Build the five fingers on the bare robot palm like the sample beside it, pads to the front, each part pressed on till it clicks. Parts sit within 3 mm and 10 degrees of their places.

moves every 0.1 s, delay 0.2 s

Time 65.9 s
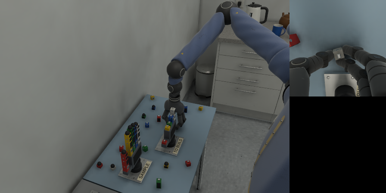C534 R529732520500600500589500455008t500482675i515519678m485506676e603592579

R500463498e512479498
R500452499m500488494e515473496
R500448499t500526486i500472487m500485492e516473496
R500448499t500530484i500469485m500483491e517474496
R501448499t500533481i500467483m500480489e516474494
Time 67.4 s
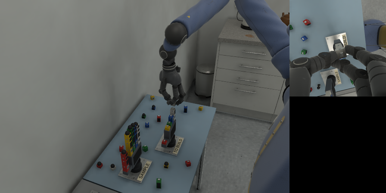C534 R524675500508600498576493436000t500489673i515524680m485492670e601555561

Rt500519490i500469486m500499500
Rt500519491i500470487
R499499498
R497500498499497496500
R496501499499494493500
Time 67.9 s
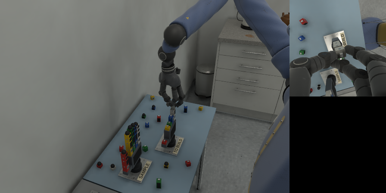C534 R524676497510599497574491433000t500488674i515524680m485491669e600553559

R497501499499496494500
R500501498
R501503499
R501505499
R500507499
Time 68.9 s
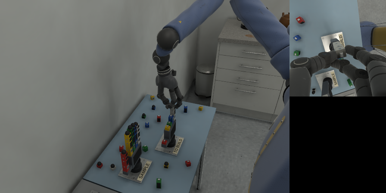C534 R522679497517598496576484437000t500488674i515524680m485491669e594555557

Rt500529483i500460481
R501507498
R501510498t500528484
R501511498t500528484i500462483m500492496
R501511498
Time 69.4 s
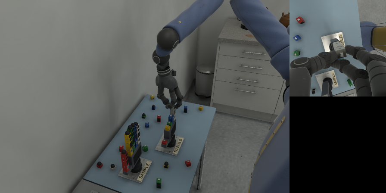C534 R522679497517598496576484437000t500489673i515524680m485491669e593555557

hold
hold
R501505497
R501499497
R501497497
R501496497
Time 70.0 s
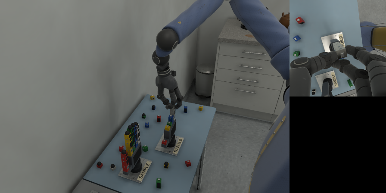C534 R522680498518598496576484437000t500490672i515525680m485492669e593556557

R500496497
R500496497m500491495
Ri500461482
Rt500528483
Rt500522488i500470488m500493496
R500498496t500508497i500489497m500498499e499498499
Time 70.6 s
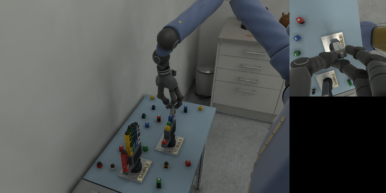C534 R522680498517598496576484437000t500489673i515524680m485492669e594555558

R499498495500499500500t500499500i500501500m500501500
R498495494500497500500t500498500i500502500m500502500
R497490493499493501500t500497499i500503499m500504500
R495480488497483502500t500496500i500503499m500506501
R494473483496472502500t500484502i500509498m500528506
R492477476496463503500t500481504i500506499m500529508e496480482
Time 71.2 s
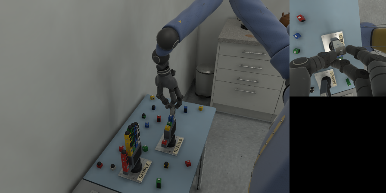C534 R522678496517599497579485441000t500487673i515527681m485492669e593553556

R492485471495457503500t500482504i500502499m500528509e492483480
R491494470495455503500i500498499m500520505e489488482
R490501472495455503500m500513503e486493484
R488514476495455503500m500509501e481500486
R486526480495454503500e476507488
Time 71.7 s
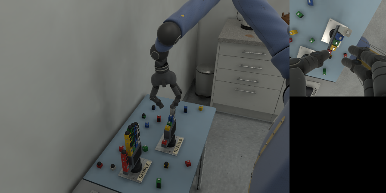C534 R517669484513599498599487506036t500469676i515533679m485522677e590544546

R482538486496454503500i500499500m500501500e471514490
R478546491496455503500e468519491
R475550497497455503500e467522491
R474551502498454503500e468523491
R472551504498454503500e469524490
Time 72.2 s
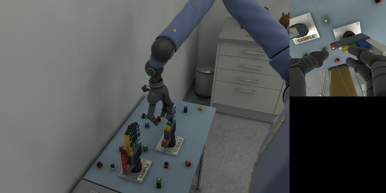C534 R508685475509600500562495579040t500468676i515531678m485530678e575547538

R472550505498456503500e470527491
R475546504499460503500e473538501
R480540502500466502500e476537503
R487528501500477502500
R494514499500488502500
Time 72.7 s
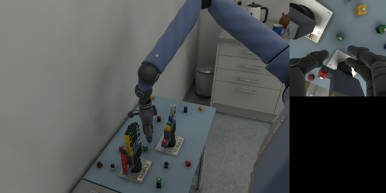C534 R493711478505600501485500599040t500468676i515531678m485530678e559561534

R499505498
hold
R500499499500500500500
hold
hold
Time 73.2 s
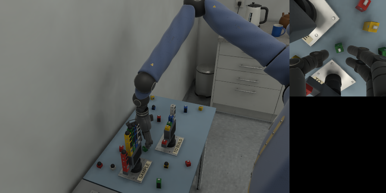C534 R489720478503600502463500593040t500468676i515531678m485530678e554567533

R501506499t500504500i500496500m500496500
R502513499501500501500i500495500m500495500
R502519499t500504500i500495500
R501519499t500504500i500495500m500495500e492522505
R501515499t500504500i500495500m500495500e495525510
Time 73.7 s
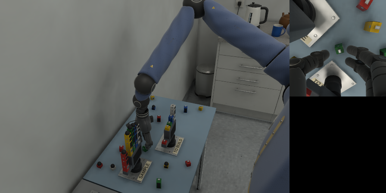C534 R489722478503600502463500593037t500470676i515529678m485529678e553569533

R500508500t500504500i500495500m500495500e498521510
R501503499t500504500i500495500m500495500e499512506
Rt500504500i500495500m500495500e499506502
Rt500504500i500495500m500495500
R500499499t500504500i500495500m500495500
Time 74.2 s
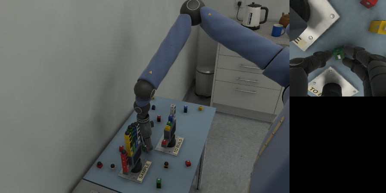C534 R490730478502600502463499593023t500476676i515521678m485521678e551578537

Rt500499500i500500499m500495500
Ri500500499m500495500
Rm500495500
Rm500495500
Rm500494500
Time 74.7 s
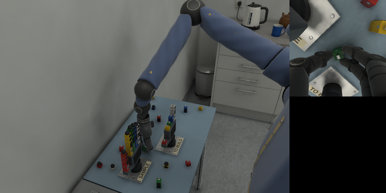C534 R490730478502600502463499593017t500477677i515519678m485515678e551578537

Rm500499500
Rt500512496i500492497m500492496
R501498499t500519492i500486495m500488493
R501495499501503500500t500519492i500485494m500487493
R503489500501507500500t500520491i500481493m500487494
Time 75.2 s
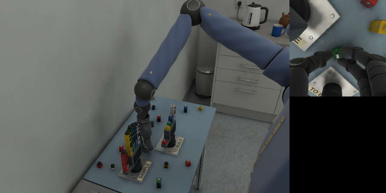C534 R490730478502600502463499593015t500477677i515519678m485510679e551578537

R507476501500518500500t500522490i500478491m500486494
R511462502500529500500t500523489i500477490m500486493
R515453502500538499500t500525488i500475489m500484493
R517449503500544499500t500528485i500472487m500482491
R517448503501547499500t500531483i500469485m500480489e527481516
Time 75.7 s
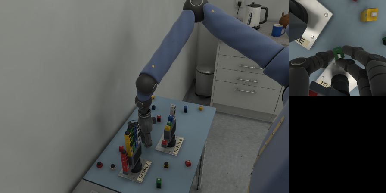C534 R492721479503600502487498599007t500482675i515518678m485505676e556574540

R517448503501547498500t500532482e526480512
R516451503501547498500i500468484m500480489e525484512
R517457503501547498500m500481490e525486511
R517469503501546497500e520487508
R517482503502545497500e515496509
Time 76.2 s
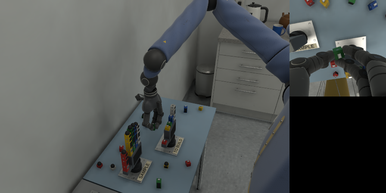C534 R501697481505600500559497581006t500483674i515518678m485504675e572564548

R516493503502546497500e511506513
R517499503502547497500e510512515
R517499504502547497500e510512515
R517499504503546497500e511512515
R516500503503542497500t500531483i500467483e509512513
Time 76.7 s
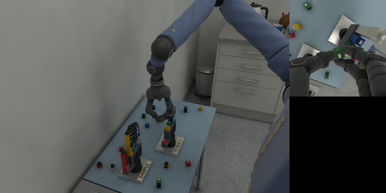C534 R510685483508600497600492499006t500483674i515518678m485504675e581562554

R513503501502536497500e507512512
R509504500502524498500
R505503500501513498500
R502501499i500466483m500482491
hold
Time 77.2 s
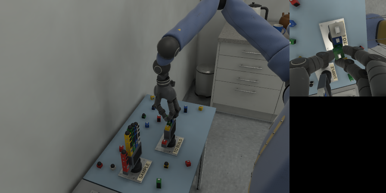C534 R518687485510599494578489438006t500483674i515518677m485504675e585567560

R500499499500500500500
hold
hold
R502499499500499499500
R503500499499497498500
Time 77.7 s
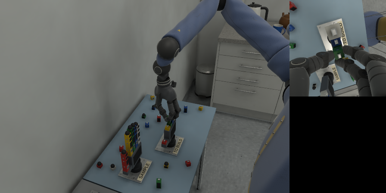C534 R518687485511599494573488432006t500483674i515518678m485504676e585568561

hold
R501501499
R501503499
R501505499i500466482m500483492
R500506498
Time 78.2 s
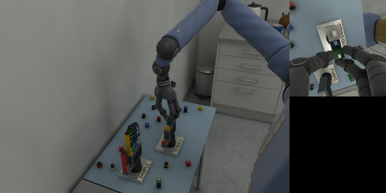C534 R519688486512599493574486435006t500483674i515518678m485504676e585569561

R500507498
R500505499
R501502499
hold
hold
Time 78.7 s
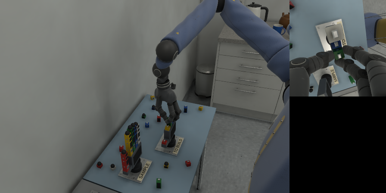C534 R519691485513599493574486435005t500483674i515518677m485503676e584570561

R501507499
R501511499i500465481m500484492
R501512499t500532483i500470487m500479487
R501512499
hold
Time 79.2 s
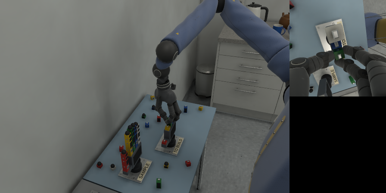C534 R519691485512599493574486434005t500484674i515519677m485503676e584571562

hold
R501505499
R502500499
R502497499
R502496499
R502496499
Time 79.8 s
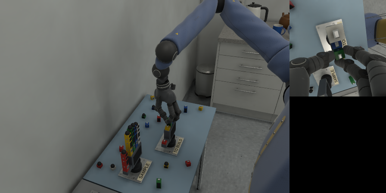C534 R519691486513599494574486435005t500484673i515520677m485503675e583571561

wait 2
R501498497t500516492i500484494m500489494
Rt500501500i500499500m500499500
R500495497t500499500i500501500m500502500e502497500
R501489499500501500500t500498500i500503500m500503500e506494500
R504475506500504500500t500497499i500504499m500504499e517489504
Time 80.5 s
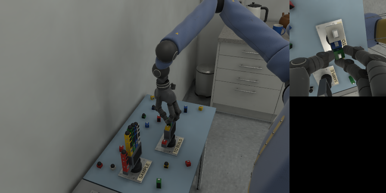C534 R519691485513599493574486435006t500483674i515520678m485504676e584571561

R509463517501509500500t500492500i500508500m500514500e529484509
R515457534503516501500t500487501i500510500m500523500e543483515
R520461546504521501500t500490502i500506501m500521502e553484518
R522480552504525501500i500503500e555479512
R523502555505527501500t500498501e550488513
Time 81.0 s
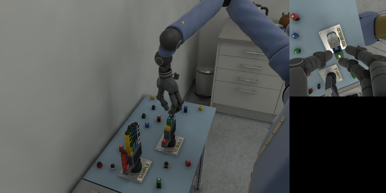C534 R521680490512599493568487428020t500477675i515526678m485512676e596564564

R523523555505527501500m500502501e543512522
R523540556504526501500e538532529
R523549557504526502500e537540530
R524550557504527502500e539541528
R525550556504527502500e539541525
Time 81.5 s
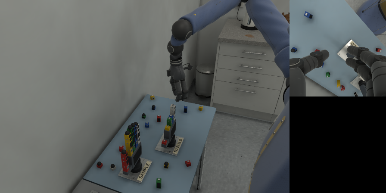C534 R533679519507600496528494404039t500469676i515530678m485530678e622565574

R524549554504526503500e539541522
R521546549503524503500e536539518
R517541542503520502500e530533514
R511528528502513502500e517522507
R506514513502507501500
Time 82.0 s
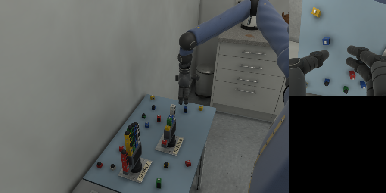C534 R547706550502600498480499402040t500469676i515530678m485531678e642585586

R502503503
hold
R500499499
hold
hold
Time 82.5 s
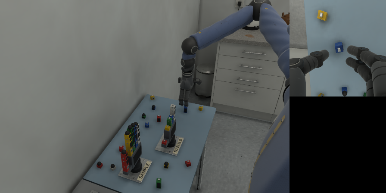C534 R551717560500600500463500407040t500469676i515530678m485531678e647591588

hold
R500505498t500504500i500496500m500495500
R500513498
R500519499t500504500i500496500m500495500e501520506
R500519499500500501500t500504500i500496500m500495500e502525506
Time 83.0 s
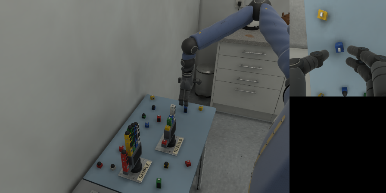C534 R551718560500600500463501407039t500469676i515530678m485530678e647591588

R501514499t500504500i500496500m500495500e504521505
R500508498t500504500i500496500m500495500e500510502
R500503498t500504500i500496500m500495500e500505501
Rt500504500i500496500m500495500
Rt500504500i500496500m500495500
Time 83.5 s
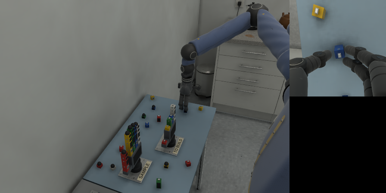C534 R551727560500600500463500407025t500476676i515524678m485522678e646599590

R501498499t500504500i500496500m500495500
Rt500501500i500499500m500495500
Rt500499500i500501500m500495500
Rm500495500
Rm500495500
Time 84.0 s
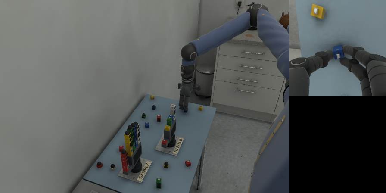C534 R551727560500600500463500407016t500480677i515520678m485515678e646600590

Rm500495500
Rt500507498i500494498m500495498
Rt500521491i500483494m500486493
Rt500499500i500499500m500498500
R500495499t500511496i500489496m500492497
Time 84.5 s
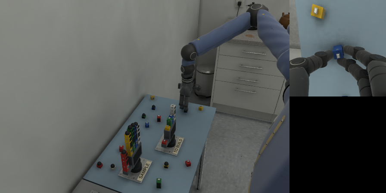C534 R551727560500600500463500407014t500479677i515521678m485509678e646600590

R500489499t500523489i500477491m500484493
R500475497500499500500t500534481i500470486m500477487
R498462493500497499500i500469486e504478496
R493452481500491499500t500532481i500468485m500481489e494468492
R487448467500485498500i500467485m500482490e481465489
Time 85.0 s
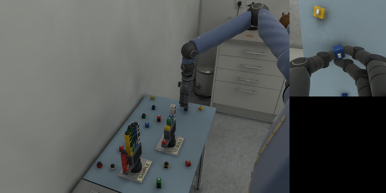C534 R551722560500600500463500407004t500484675i515520678m485501675e648598589

R481447452499478498500e470465486
R476447442499472497500i500467484e460461482
R474448437498469497500e456460478
R474447436498469497500e456460475
R475447436498469497500e457461472
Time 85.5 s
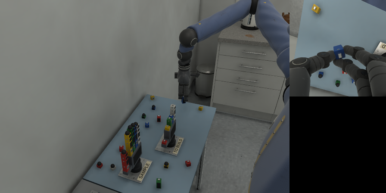C534 R543696542502600500495500400003t500485674i515520678m485500675e636578583

R475449435497469497500e458461468
R475457435497469498500e458466467
R475466437497470498500t500531482i500466484m500483491e459471467
R478482447497475498500e463476468
R483496459497480498500e470486476
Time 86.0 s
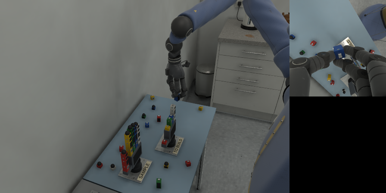C534 R529670509506600499549496413003t500485674i515520678m485500675e612556567

R491509475498488499500e479500490
R497518488498495500500e487511501
R499517497e494512505
R500511499
R500505498i500466483m500484492
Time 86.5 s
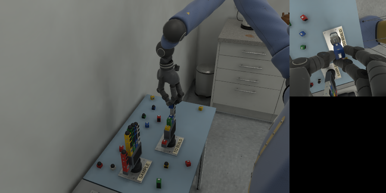C534 R521670491509600498573492432003t500485674i515520678m485500675e597550556

hold
hold
hold
hold
hold
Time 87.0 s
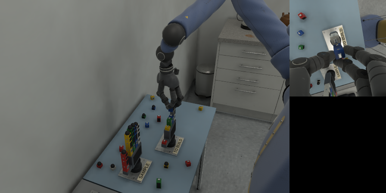C534 R521673491509600497573491432003t500485674i515520678m485500675e596552557

R501499499
hold
hold
Ri500465482m500485492
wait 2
R501499499499496500500
R501501499499493500500
R501509499499495500500
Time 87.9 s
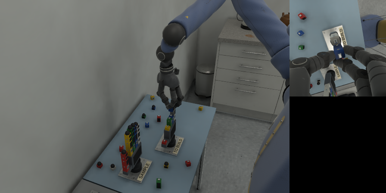C534 R521673491509600497573491432003t500485674i515520678m485500675e596552557

R501517498
R500514499
R500507499
R501504498m500486493
R501505498
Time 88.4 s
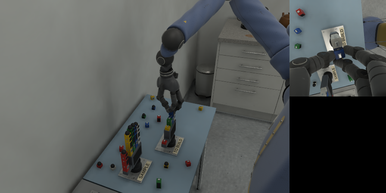C534 R521679491509599496577490437003t500485674i515520678m485500675e594556558

R500506498
R500508498
hold
Rt500532482i500470487m500479487
hold
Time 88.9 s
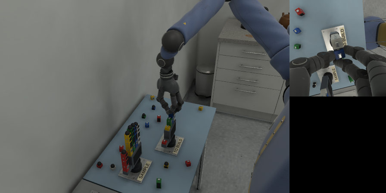C534 R521682491509600496577491437003t500485674i515520677m485500675e593558559

hold
R501507499e499503502
R501511499
R501512499
R501513499
